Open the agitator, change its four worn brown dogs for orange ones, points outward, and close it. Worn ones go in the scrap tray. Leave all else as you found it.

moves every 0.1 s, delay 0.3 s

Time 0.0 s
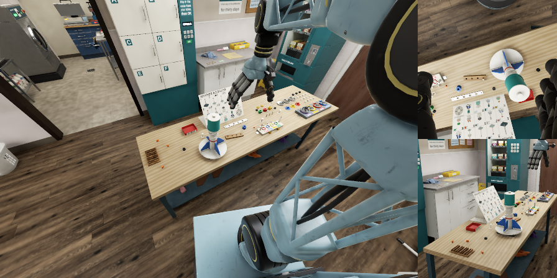C547 R546583387500600500401500485152t500408676i530590678m500590678r470590678e548502272

hold
B505500502
B519500507
B534500513
B543501517
B541501516
B530500511
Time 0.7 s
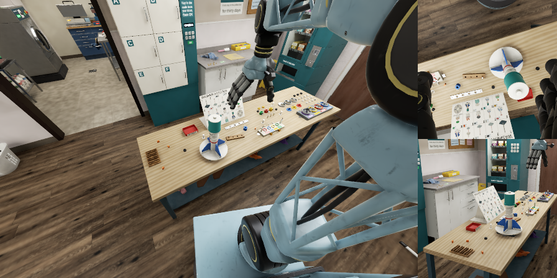C547 R546583387500600501401500485152t500408676i530590678m500590678r470590678e548502271

hold
hold
hold
hold
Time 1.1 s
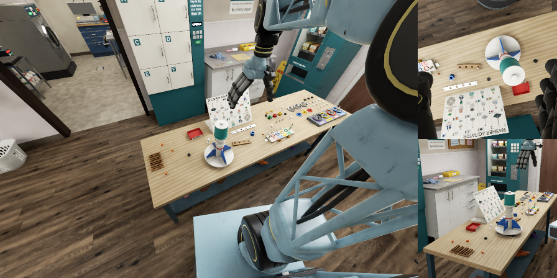C547 R546584387501600500401500485152t500408676i530590678m500590678r470590678e548502270

hold
hold
hold
hold
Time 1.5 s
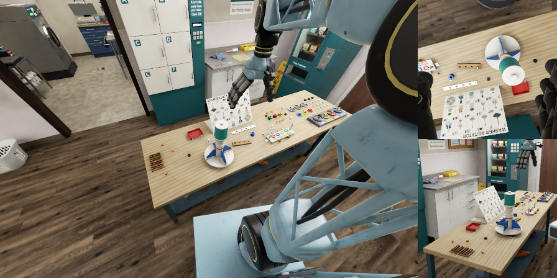C547 R546584387500600500401500485152t500408676i530590678m500590678r470590678e548502271

hold
R499502501
R493510505t500503500i500496500m500496500r500496500
R485522511t500507500i500493500m500493500r500493500
R475535518t500510500i500490500m500490500r500490500
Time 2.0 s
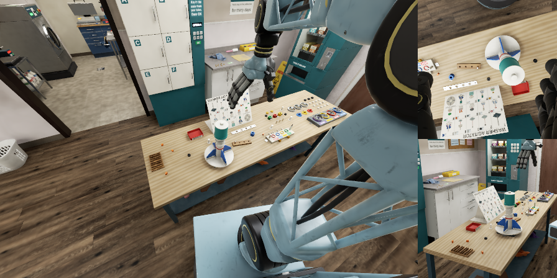C547 R546584387500600500401500485152t500408676i530590678m500590678r470590678e548502272

R469544522t500511499i500490499m500490499r500490499
R466548525500500501500t500509499i500490499m500490499r500490499
R466549525t500508500i500490500m500490500r500490500
R467549525t500507500i500490500m500490500r500490500
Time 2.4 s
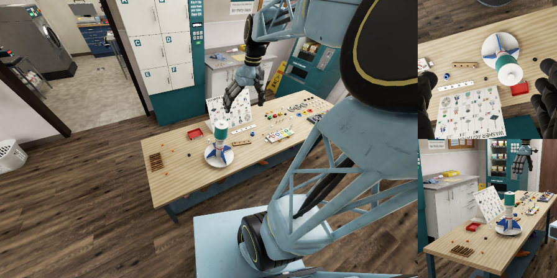C547 R539595393500600500401500485141t500416676i530581679m500581679r470581679e546502278

R468546523t500507500i500489500m500489500r500489500
R474535518t500507500i500490500m500490500r500490500
R483523512t500507499i500495500m500495500r500495500
R492512506t500508499i500496500m500496500r500496500
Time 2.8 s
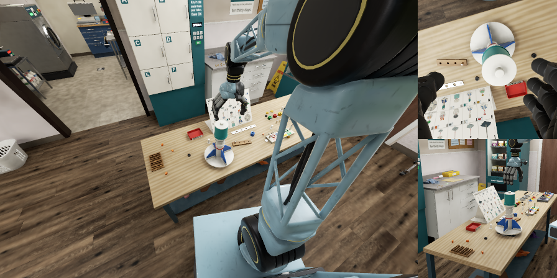C547 R524615403500600499401500485119t500426676i530568678m500568678r470568678e540505294

R496506503t500501500i500499500m500499500r500499500
Rt500508501i500492500m500492500r500492500
Rt500499500i500499500m500499500r500499500
Rt500503500
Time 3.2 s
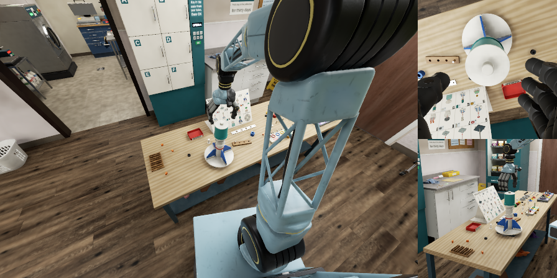C547 R518624408500600499401500485103t500434676i530561678m500561678r470561678e537508303

Rt500502499
R500501499t500502500i500498500m500498500r500498500
R501509496t500505500i500495500m500495500r500495500
R501518493t500506500
R501526494i500496500m500496500r500496500
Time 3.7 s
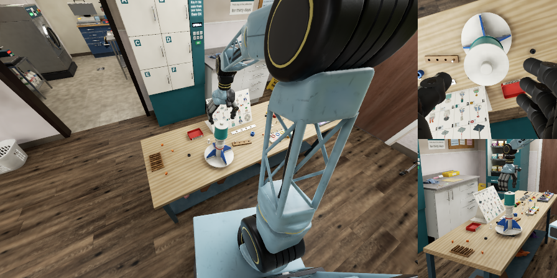C547 R518625408499600500401499485099t500436676i530559678m500559678r470559678e537508304

R501529496i500496500m500496500r500496500
R501528499t500503500i500495500m500495500r500495500
R500524500t500503500i500495500m500495500r500495500
R500514500t500504500i500495500m500495500r500495500
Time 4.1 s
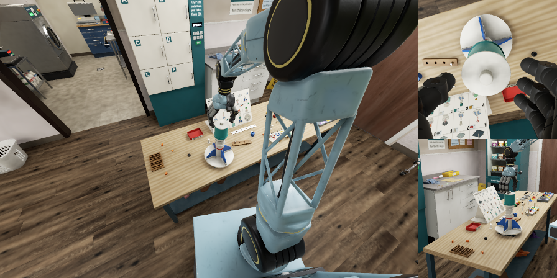C547 R518631406499600500401499485089t500441676i530554678m500554678r470554678e536508305

Rt500505500i500495500m500495500r500495500
Rt500505500i500495500m500495500r500495500
Rt500505500i500495500m500499500r500495500
Rt500499500i500495500r500495500
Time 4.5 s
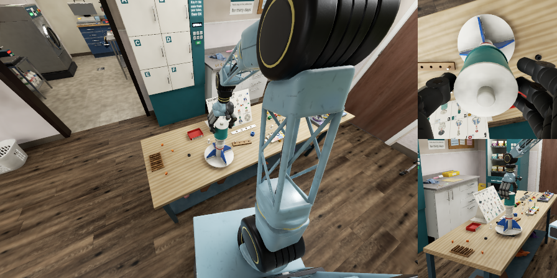C547 R518641405499600500401499485081t500444676i530549678m500549678r470549678e535510309

Rt500499500i500495500r500495500
Ri500495500m500499500r500495500
Ri500495500r500495500
Ri500495500r500495500
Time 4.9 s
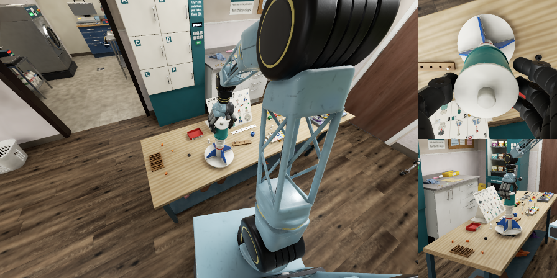C547 R518641405499600500401499485078t500447676i530543678m500548678r470543678e535510309

Ri500495500r500495500
Ri500495500r500495500
Rt500506500i500498500m500497500r500498500
Rt500521498i500492498m500490499r500492498
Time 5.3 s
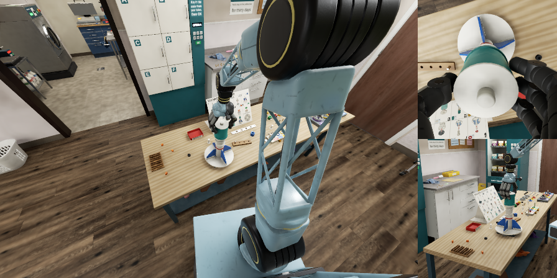C547 R518641405499600500401499485079t500446676i530538678m500548678r470538678e535510309

Rt500534493i500486496m500484497r500486496
Rt500536492i500483495m500482497r500483495
R500499500t500536491i500480495m500480497r500481495
R500496500m500479497r500480495
R500492500
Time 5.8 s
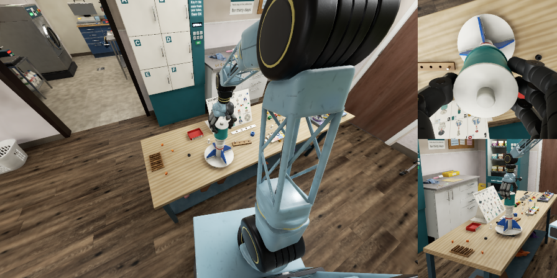C547 R518641405499600500401499485074t500449676i530536678m500546678r470536678e535510309

R500487500
R500484500
R501477500
R503473500500502500500
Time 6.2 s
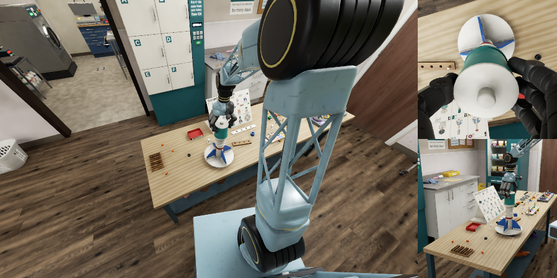C547 R518639405499600500401499485073t500449676i530536678m500546678r470536678e536509308

R510476502500513500500
R518485504500526500500
R525493506500537500500
R530499507499543500500
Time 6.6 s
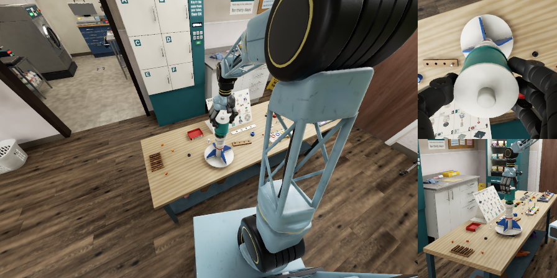C547 R519631405499600500401499486073t500449676i530536678m500546678r470536678e537508304

R532505507499546500500
R533512508500546500500
R533524507500546500500e495505515
R534535507500545500500
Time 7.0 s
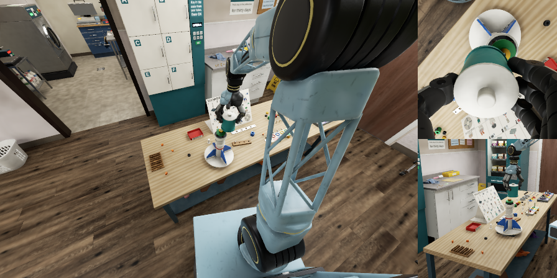C547 R530627408499600500410499543073t500449676i530536678m500546678r470536678e538508304

R532544508500545499500
R532548507500546499500
R532550506501546499500
R532552507501546499500
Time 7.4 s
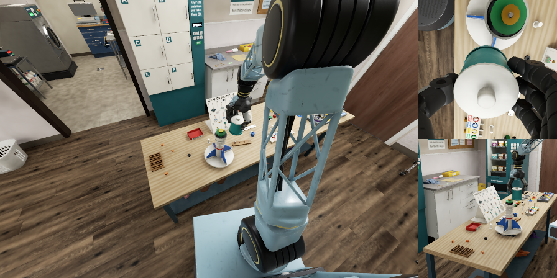C547 R544639411499600500457499590073t500449676i530536678m500546678r470536678e537510310

R532552507501545500500
R532553507500545500500e491527543
R531552507500545500500e490531544
R528552507501542499500
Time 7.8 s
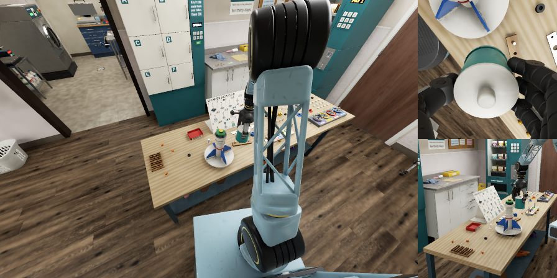C547 R556658414500600500515500599073t500449676i530536678m500546678r470536678e534517326

R521550505501530499500
R513546503501516499500
R504538501
R501529500501501500500
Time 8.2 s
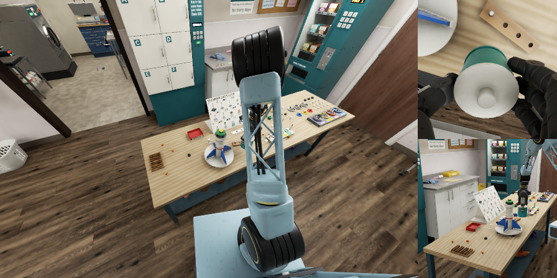C547 R569680417500600500572500569073t500449676i530536678m500546678r470536678e530530344

R500518500
R500510500
R499506500
R499505499
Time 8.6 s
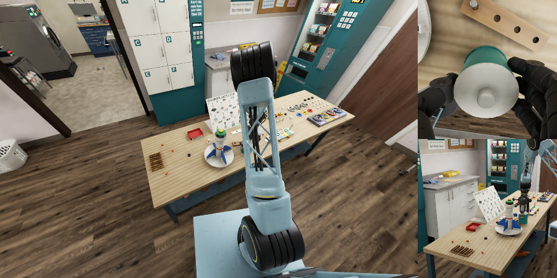C547 R573698418501600500582499557073t500449676i530536678m500546678r470536678e532539355

R500504500
hold
hold
Rt500528495i500486497m500480497r500487497
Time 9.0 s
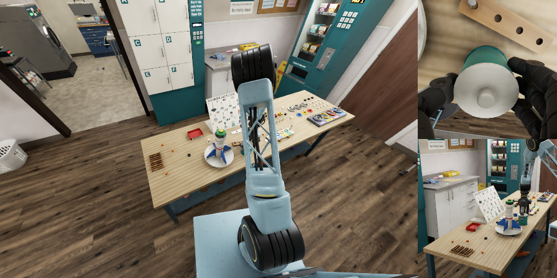C547 R572701418501600500582499558073t500449676i530536678m500546678r470536678e533541357

Rt500522499i500498501m500488501r500498501
Rt500498505i500529505m500507504r500529505
Rt500475505i500564495m500528503r500564495
Rt500460500i500579480m500534500r500579480
Ri500560475m500535496r500560475
Rt500479496
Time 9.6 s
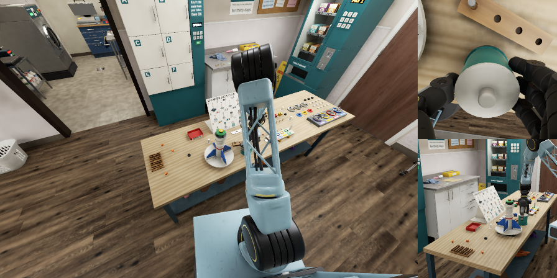C547 R572701418501600501582499558075t500451677i530542680m500550680r470541680e533541357

Rt500490497i500512490r500512491
Rt500494498m500503499r500505496
R499498500t500497498m500498500
R499486500t500502499m500494500
